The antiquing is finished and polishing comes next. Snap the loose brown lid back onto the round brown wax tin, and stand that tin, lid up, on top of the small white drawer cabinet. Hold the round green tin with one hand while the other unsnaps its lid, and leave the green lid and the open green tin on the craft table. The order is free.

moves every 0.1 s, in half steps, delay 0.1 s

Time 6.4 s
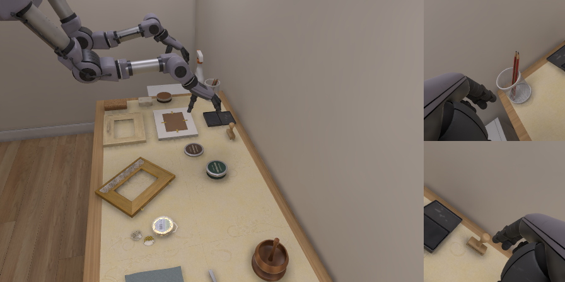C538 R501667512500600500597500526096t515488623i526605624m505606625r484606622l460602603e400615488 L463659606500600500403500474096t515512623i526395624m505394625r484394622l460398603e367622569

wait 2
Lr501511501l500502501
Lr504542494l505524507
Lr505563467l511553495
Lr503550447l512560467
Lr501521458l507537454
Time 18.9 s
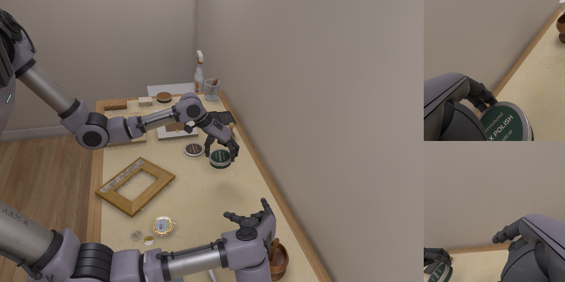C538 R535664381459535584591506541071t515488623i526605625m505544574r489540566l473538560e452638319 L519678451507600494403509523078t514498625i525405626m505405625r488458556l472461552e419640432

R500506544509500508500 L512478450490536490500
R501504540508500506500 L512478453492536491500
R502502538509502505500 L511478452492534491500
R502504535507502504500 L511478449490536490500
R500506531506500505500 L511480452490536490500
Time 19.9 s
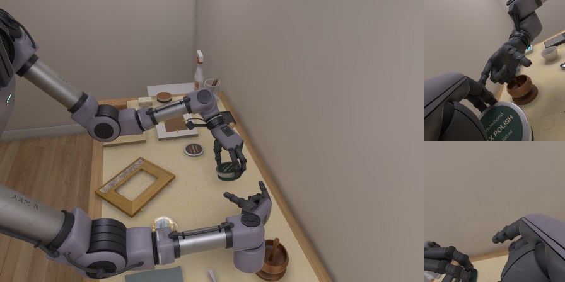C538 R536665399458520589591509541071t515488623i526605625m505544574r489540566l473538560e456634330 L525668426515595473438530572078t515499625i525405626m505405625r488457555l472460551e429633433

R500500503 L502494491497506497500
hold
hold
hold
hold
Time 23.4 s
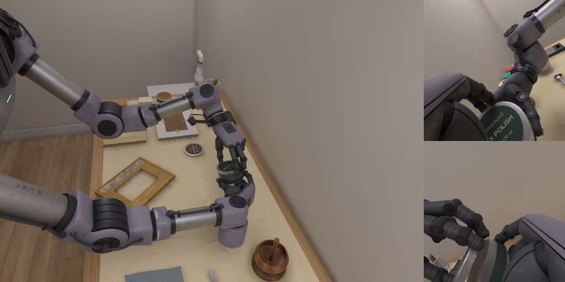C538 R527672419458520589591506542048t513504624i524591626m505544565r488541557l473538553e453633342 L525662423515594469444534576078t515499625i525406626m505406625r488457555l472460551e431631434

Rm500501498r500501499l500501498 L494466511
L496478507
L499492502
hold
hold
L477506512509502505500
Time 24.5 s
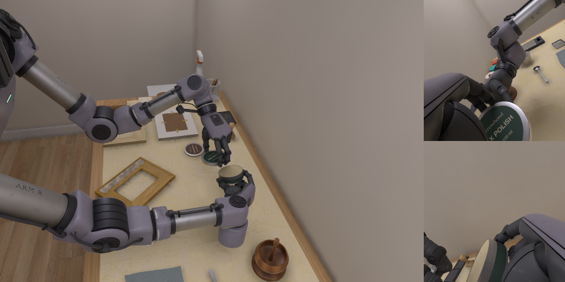C538 R527672419458520589591506542049t514504625i524591626m505545563r488542556l472540551e454633342 L510661431506598483446518582078t515499625i525406626m505406625r488457555l472460551e424636434

L436566528523508513500
L456586519515506510500
L477602509
L492606504
L499600502502500501500
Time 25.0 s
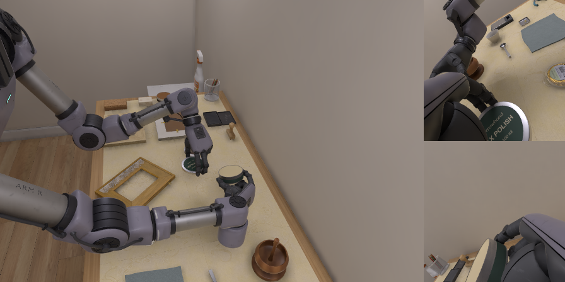C538 R527672419458520589591506542049t515504625i524591626m505545563r488543556l472540551e453633342 L495679438495600498449499586078t515499625i525406626m505406625r488457555l472460551e415642432

L500592500
L500574500
L500556500
L502536501
L500526500
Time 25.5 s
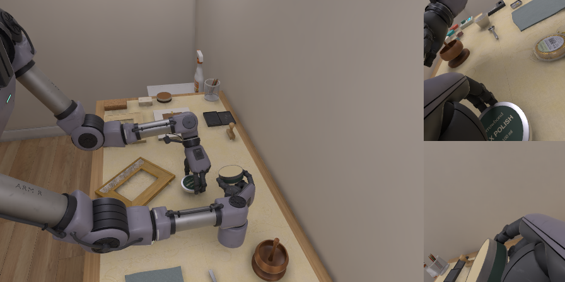C538 R527672419458520589591506542049t515504625i524591626m505545563r488543556l472540551e453633342 L495701438494600499449498586078t515499625i525406626m505406625r488457555l472460551e415643432

L500520500
L499518502501500498500
L502510501
hold
hold
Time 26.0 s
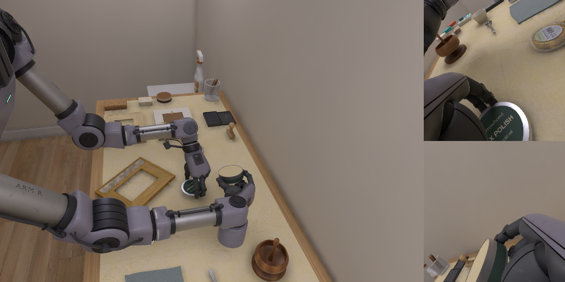C538 R527672419458520589591506542049t515504625i524591626m505545563r488543556l472540551e453633342 L495705438496600499449499586078t515499625i525406626m505406625r488457555l472460551e415643433

Lt503474499i499514501m499511500
Lt501491500i500505500m500504500
L497502500t499500500i500499500m500499500
L498500499t499500500
Lt500500501i500499500m500499500
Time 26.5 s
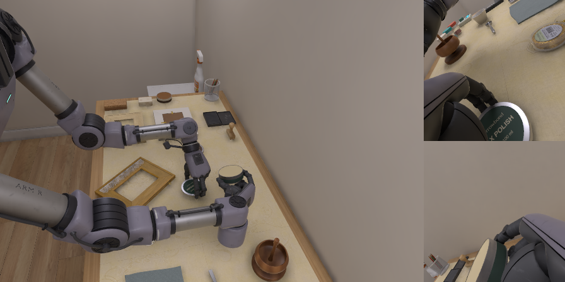C538 R527672419458520589591506542049t515504625i524591626m505545563r488543556l472540551e453633342 L495705438496600499450499586081t515501624i525405625m505406625r488457555l472460551e415643433

L500498500i500499500m500499500
L500494500t500502500i500497500m500497500
L500488500t500506499i501494500m500492500r500501503l500501502
L500468500t500510498m500490500r500502506l500501504
L500444500t500507499i500495499m500493500r500503507l500501504
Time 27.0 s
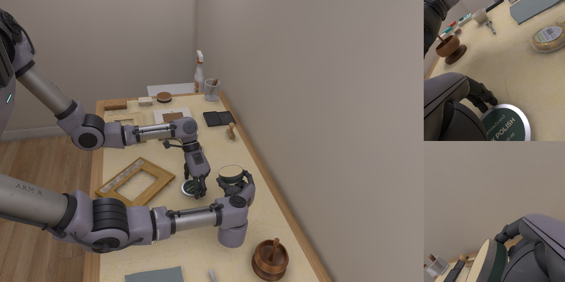C538 R527672419458520589591506542049t515504625i524591626m505545563r488543556l472540551e453633342 L495704438495600499449498586089t515504624i525400625m505401625r488458556l472460551e414643432

L502420501m500498500r500501506l500501505
L503402500r500500504l500501504
L503394500499500502500r500500503l500501504
L504388498r500500502
L515390494494498498500
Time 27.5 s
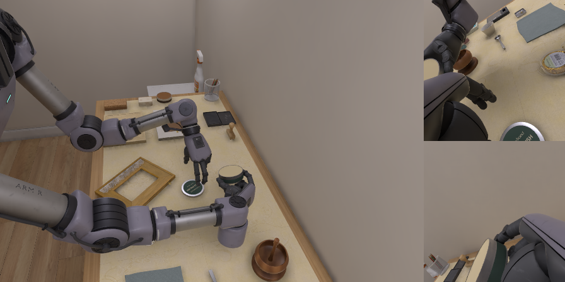C538 R527672419458520589591506542049t515504625i524591626m505545563r488543556l472540551e453633342 L495683438496600500449498586096t515511623i526395625m505395625r489460565l473462558e414643431

L533402485489498494500
L559424476482494488500
L582450466473492483500
L593464462470490480500
L592472464471490479500
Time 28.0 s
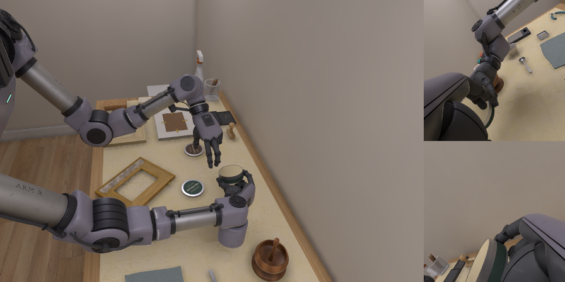C538 R527672419458520589591506542049t515504625i524591626m505545563r488543556l472540551e453633342 L507661433504599487446513583096t515511623i526395624m505395625r489460566l473462559e423638433

L576494464476492483500
L557518469483494486500
L533536475491496492500
L518542481
L509538486
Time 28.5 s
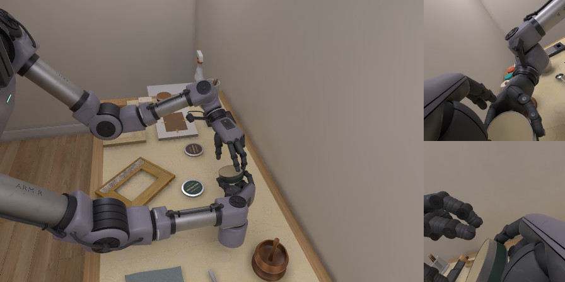C538 R527672419458520589591506542049t515504625i524591626m505545563r488543556l472540551e453633342 L525661424517594470445534576096t515511623i526395624m505395625r489460566l473462559e430632433

L505530491
hold
L501506498
hold
hold
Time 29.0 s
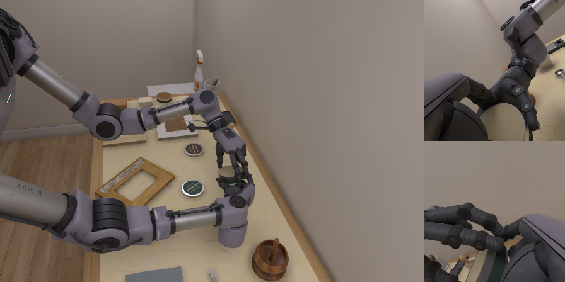C538 R527672419458520589591506542049t515504625i524591626m505545563r488543556l472540551e453633342 L526667422518594470445535576096t515511623i526395624m505395625r489460566l473462559e430632432

Lt500499500i500505501m500503500
Lt500495501i499508501m500506500
Lt500492501i499510501m500509501
Lt500490501i499510500m500510501
Lt500490500i499510500m500511500
Lt500490500i500501500m500511500
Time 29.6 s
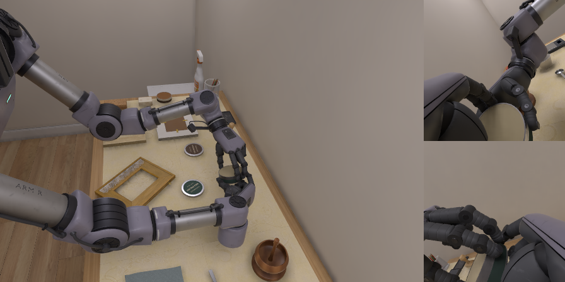C538 R527672419458520589591506542049t515504625i524591626m505545563r488543556l472540551e453633342 L526667422518594470445535576083t515503625i525407626m505404626r489460566l473462559e430632432

Li500497500m500502500
Rt504534496i497467496 Lt500490501i500506501m500504500r500500499l500500499
Lt501478500i499514500m500511498r500500497l500500497
Lt501468498i499519500m500518498
Lr500500497l500500498
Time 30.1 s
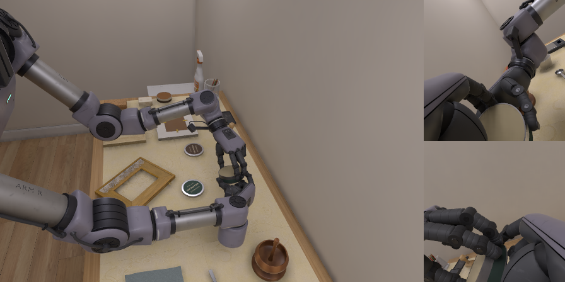C538 R527672419458520589591506542049t514504625i524591626m505545563r488543556l472540551e453633342 L526667422518594470445535576074t515497625i525409626m505408625r489460565l473462558e430632432

Lt502467497m500518498r500500497l500500498
Li499517499l500500498
Lr500500497l500500498
hold
Rt504525498i498475498 Lr500499497l500499498
Rt501509500i499492500
R503498497t500499500i500501500
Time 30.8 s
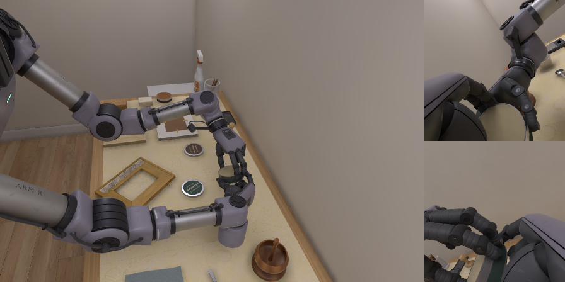C538 R527672419458520589591506542049t514504625i525591626m505545563r488543556l472540551e453633342 L526667422518594470445535576072t515497625i524410625m505409625r488459558l473461553e430632432

Lr500499498l500499498
R505496491t500499500
R513488472i500500501
R522480448t500498500i500502500
R530474426498500499500t501493500i501507500m500499503r500499503l500499502
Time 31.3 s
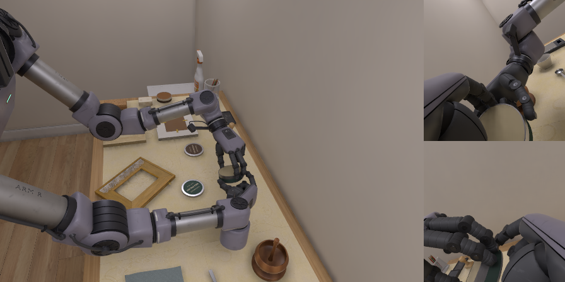C538 R529671415458520589591506542053t514501624i525593626m505545563r488543556l472540551e454634341 L526667422518594470444535576072t515497625i524410625m505409625r488458556l472460551e430632432

R531472414495498496500t501490500i501510499m500499507r500498506l500499504 L500500503500498500500
R522474404491498492500t501489499i501509499m500498507r500497507l500499504 L496510520502486504500
R511478401486498491500m500500506r500499505l500499505 L492520538506474508500
R500486396482500490500m500500504r500500504 L486526545508468512500
R498486395479500488500m500501503l500499503 L486526548508464512500
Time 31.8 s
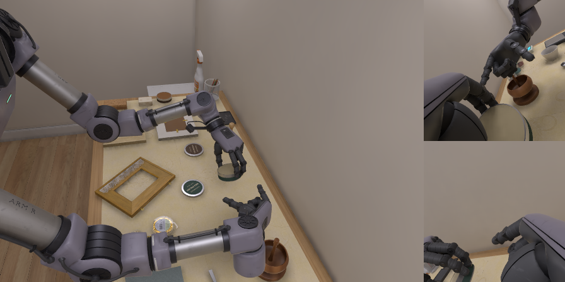C538 R535665391459529586591505542070t515488623i526603625m505543571r489540564l473539557e454636327 L525670427518595475434530569072t515497625i524410625m505409625r488458556l472460551e428634432

R498486398480498486500r500500502l500499502 L491524549507464511500
R498486395479498485500m500500501 L489526551508464512500
R498488398479498488500 L489526548508466512500
R498486398479498488500 L489528548508466512500
R497488402479498488500 L491526549507466511500
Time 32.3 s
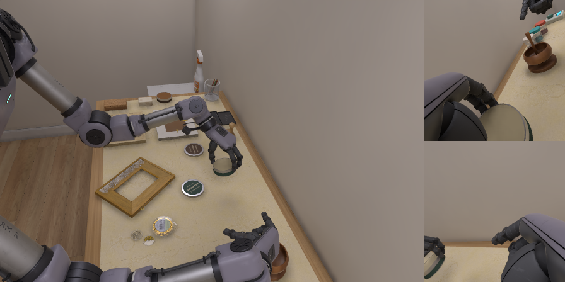C538 R534662364463550578591502542070t515488623i526603625m505543574r489540566l473538559e449639309 L522677440513598486413518546072t515497625i524410625m505409625r488458556l472460551e421639432

R497488409482498488500 L491526549508466512500
R498492423485498490500 L489526551508466512500
R500494443489498494500 L491526549508466512500
R500496472494500498500 L491526549508466512500
R499498492498500499500 L491532549508466512500
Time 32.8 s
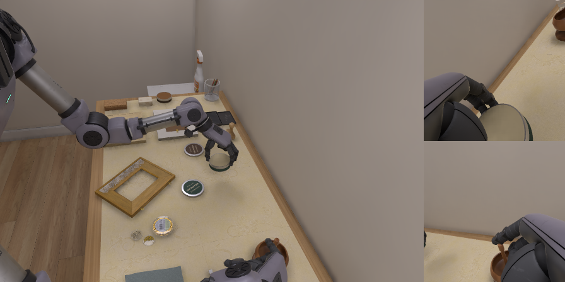C538 R534660344467564570590500543070t515488623i526603625m505543574r489540566l473538559e447636293 L519684454505600495402506518072t515497625i524410625m505409625r488458556l472460551e419640432

L491548539508472509500
L494562529505478507500
L499560514503488503500
L501548506
R500500500 L500534500
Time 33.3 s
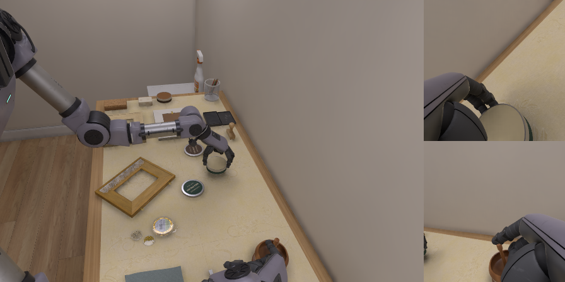C538 R534660343467564570591500543070t515488623i526603625m505543574r489540566l473538559e447636292 L517698462500600499400500499072t515497625i524410625m505409625r488458556l472460551e419640433

L500522500
L500518500
L500516500
Lt504467497m500517498r500499500l500499500
hold
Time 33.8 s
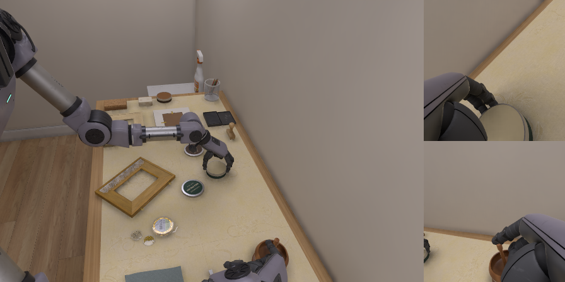C538 R534660343467564570591500543070t515488623i526603625m505543574r489540566l473538559e447636292 L517703462500600500400500499072t515497625i524410625m505410625r488458556l472460551e420640434

L498506499
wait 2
L497506497500500500500
Lt502471498i499514500m500514498
L497504497t501488500i500506500m500506499
Lt500501500i500499500m500500501
L498502499m500499500
hold
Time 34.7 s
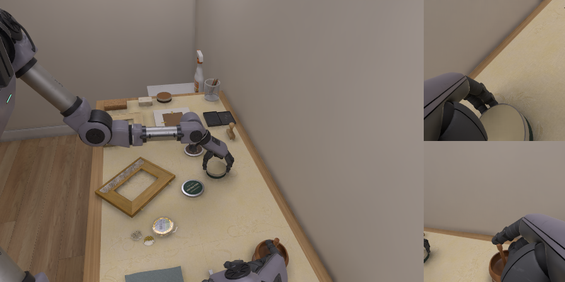C538 R534660343467564570591500543070t515488623i526603625m505543574r489540566l473538559e447636292 L517703462499600500400499499075t515499625i525409625m505409626r488457556l472459551e420639434

L498500499t500500501i500499500m500499500
L498498499t500502500i500498500m500498500
L498496499t500506500i501493500m500493500r500501502l500501502
L500492500t500509499i501493501m500490500r500501505l501502505
L500472500t500510498i501493500m500489499r500501505l501502506
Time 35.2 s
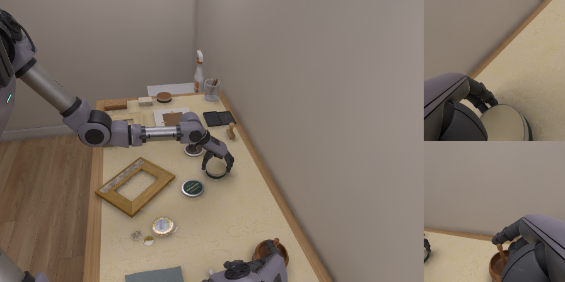C538 R534660343467564570591500543070t515488623i526603625m505543574r489540566l473538559e447636292 L517702462500600500400500499086t515504625i525403625m505403626r488458557l472460552e420640433

L502448501i501495499r500501506l500502505
L498428506500502500500i501495499m500496500r500501505l500501503
L493416512r500501504l500500502
L472436537500508500500
L451466566500516500500l500500501
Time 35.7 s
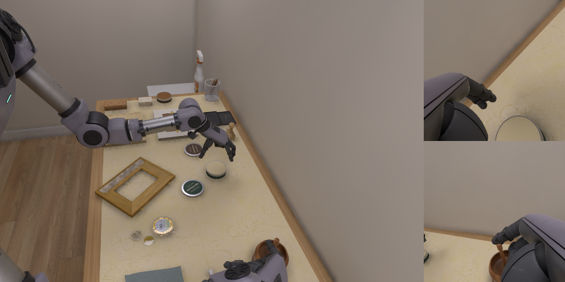C538 R534660343467564570590500543070t515488623i526603625m505543574r489540566l473538559e447636292 L516687463500600500400500500096t515512623i526394624m505393625r489460565l473462559e418641433

L435496586499520502500r500500501
L434504590499520502500
L433508588499520502500
L437508583500520500500
L449506569500516500500
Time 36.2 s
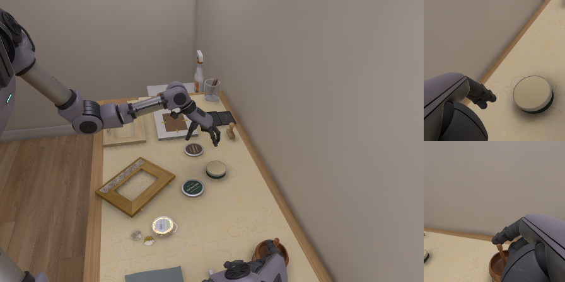C538 R534660343467564570591500543070t515488623i526603625m505543574r489540566l473538559e447636292 L500686484500600500402500518096t515512623i526394624m505393626r489460566l473462559e407643452

L461504554500512500500
L477504531
L491502511499502502500
hold
hold
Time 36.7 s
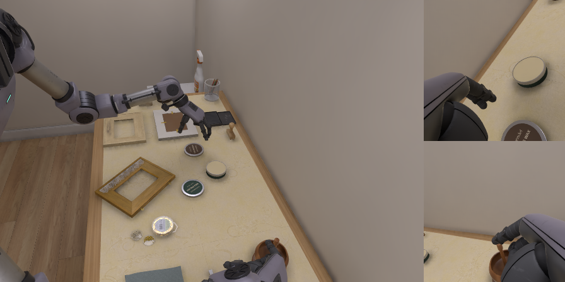C538 R534660343467564570591500543070t515488623i526603625m505543574r489540566l473538559e447636292 L493686494499600500403499525096t515512623i526395624m505393626r489460566l473462559e400641464

hold
hold
L500500500
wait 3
L500526500500500497500t500498501i500502501m500503500
L500554500
L498568499
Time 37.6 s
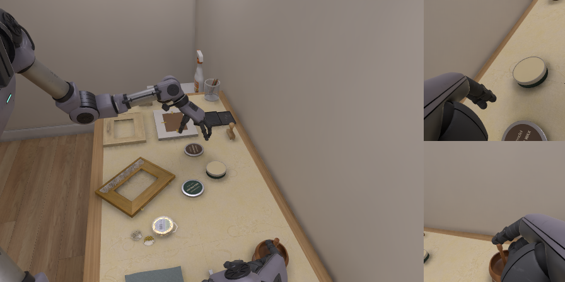C538 R534660343467564570591500543070t515488623i526603625m505543574r489540566l473538559e447636292 L493688494500600500403500525096t515512623i526395624m505394626r489460566l473462559e400641463

L501564498500502497500
L500554500
L499542502
L500532500
L500522500
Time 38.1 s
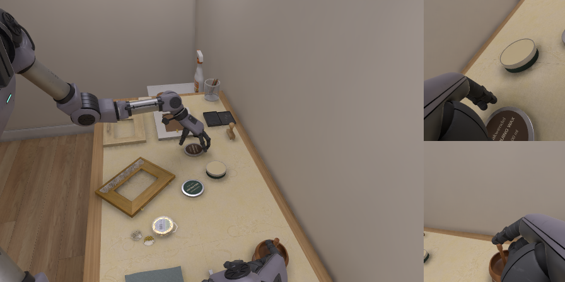C538 R534660343467564570591500543070t515488623i526603625m505543574r489540566l473538559e447636292 L493703494501600499403501526096t515510624i526397625m505396626r489460566l473462559e402641461

L500512500
hold
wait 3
Lm500499500
hold
hold
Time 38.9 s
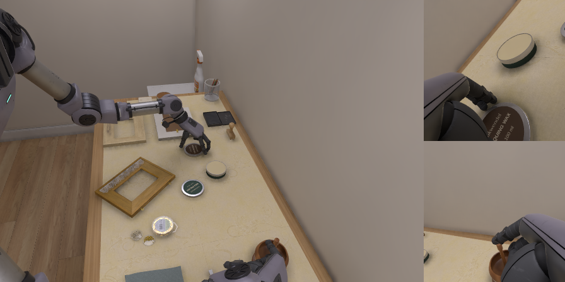C538 R534660343467564570591500543070t515488623i526603625m505543574r489540566l473538559e447636292 L493706494502600500403502526096t515510624i526397625m505396625r489460566l473462559e403641461

hold
Lt500496501m500501500
Lt500493501i500503500m500504500
Lt500490501i499506500m500508500
Lt500489500i499508499m500511500
Lt500488500i499507499m500512500
Lm500511500
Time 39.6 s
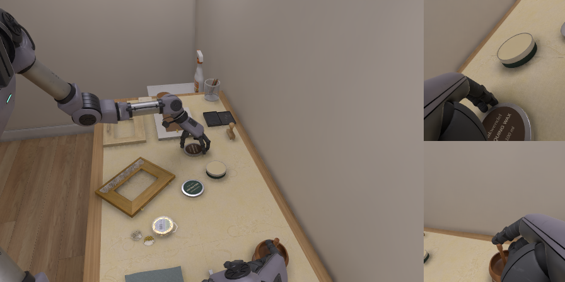C538 R534660343467564570591500543070t515488623i526603625m505543574r489540566l473538559e447636292 L493706494502600500403502526085t515504624i525405626m505403625r489460566l473462559e403641461

Lt500496500i500502500m500501500
Lt500488501i500506501m500505500r500500498l500500499
Lt500480501i499510501m500508500r500500497l500500497
Lt501476501i499512502m500511500
Lt501476500i499512501r500500497l500500497
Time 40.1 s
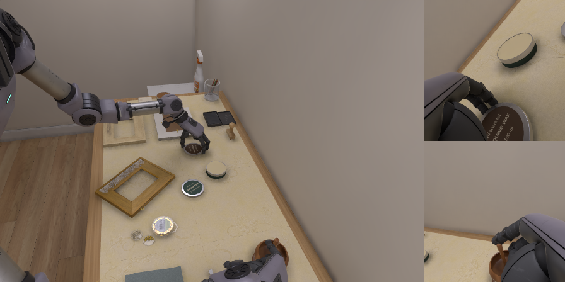C538 R534660343467564570591500543070t515488623i526603625m505543574r489540566l473538559e447636292 L493706494501600500403501526080t515501624i525406625m505406625r489460564l473462557e403641461

L498490499t501476500r500500497l500500498
L498472499500502500500l500500498
L500456503500510500500t502476500r500500497l500500498
L501450508500522500500
L500454513500532500500r500499497l500499498
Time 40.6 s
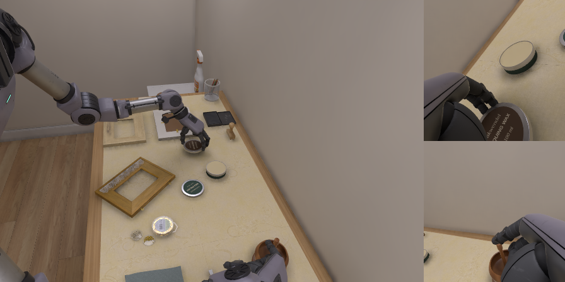C538 R534660343467564570591500543070t515488623i526603625m505543574r489540566l473538559e447636292 L493700494501600500405501531080t514500624i525406626m505406625r489460560l473462554e402641462

L500460513499536502500
L499462514500536503500
L500462513499536502500r500499498l500499499
L500462513499536502500
L500464513499536502500
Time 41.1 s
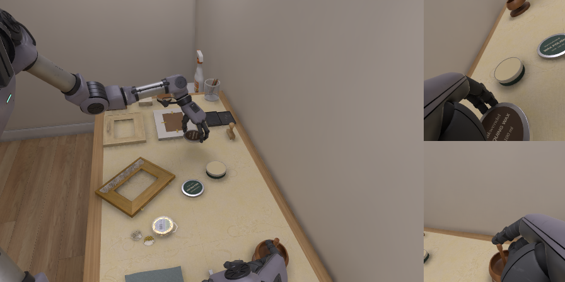C538 R534660343467564570591500543070t515488623i526603625m505543574r489540566l473538559e447636292 L493689498500600500419501559080t514500624i525406626m505406625r488458556l473461552e407635470

L500472510500526500500t503476500r500499500l500499499
hold
hold
L498500499500500503500
L501500498
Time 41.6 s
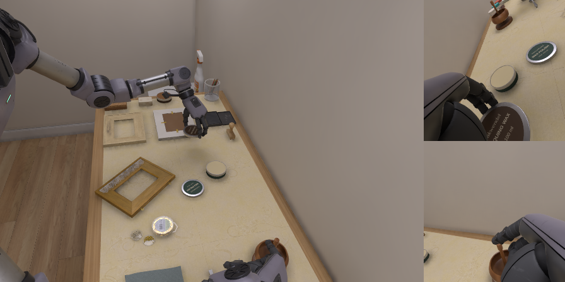C538 R534660343467564570591500543070t515488623i526603625m505543574r489540566l473538559e447636292 L492685499500600500429500570080t515500624i525406625m505406625r488457556l472460551e412630473

L501500498500500500500
hold
L499500502
hold
hold
hold
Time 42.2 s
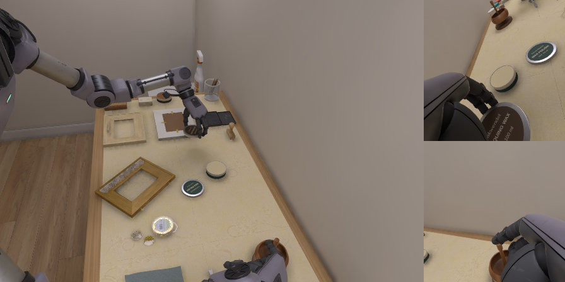C538 R534660343467564570591500543070t515488623i526603625m505543574r489540566l473538559e447636292 L492685499500600500429500570080t515500624i525406625m505406625r488457556l472460551e412630473

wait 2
B500501500
B499506500
B499515500
B498525500
B497533500
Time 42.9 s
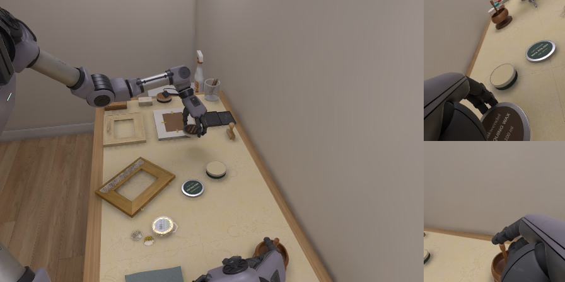C538 R532660346467564569591500543070t515488623i526603625m505543574r489540566l473538559e446636294 L491685502500600500429500570080t515500624i525406625m505406625r488457556l472460551e411630475

Lt501476500 B495542500
B495549500
B494556500
B494563500
B493567500
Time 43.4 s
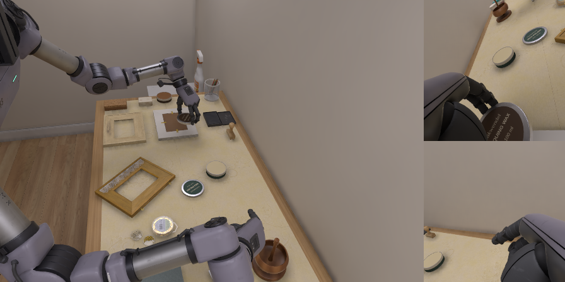C538 R524660369467564570591500543070t515488623i526603625m505543574r489540566l473538559e438636315 L483685525500600500429500570080t515500624i525406625m505406625r488457556l472460551e403630496

B493569501
B493571501
B492573500
B492573500
B493570500
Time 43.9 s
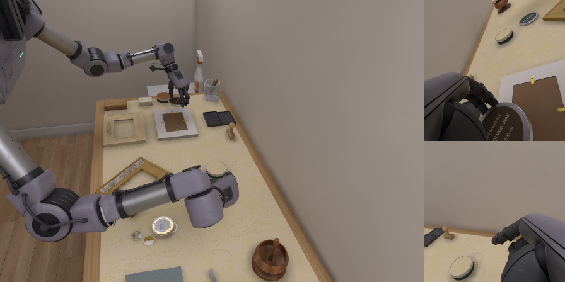C538 R510660405467564570590500543070t515488623i526603625m505543574r489540566l473538559e425636350 L469684561500600500429500570080t515500624i525406625m505406625r488457556l472460551e390630530

B493569500
B494564500
B494557500
B495551500
B495544500
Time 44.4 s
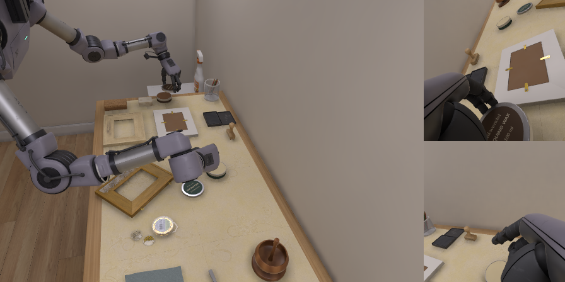C538 R498660436467564570590500543070t515488623i526603625m505543574r489540566l473538559e412636382 L457685592500600500429500570080t515500624i525406625m505406625r488457556l472460551e377630563

B496536501
B497528500
B499519500
B499509500
hold
